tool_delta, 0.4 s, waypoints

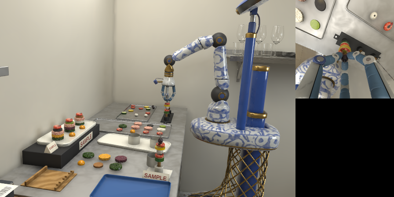R 145 345 1727, 0 100 0, 21 0 98, 14, tips 0 -15 147, 13 8 146, -14 8 146. Base. Camera 498, 1 20 98, 100 -4 0

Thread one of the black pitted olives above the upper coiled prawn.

R500500508500500500505t500497500i503501500m499501500 B500500500
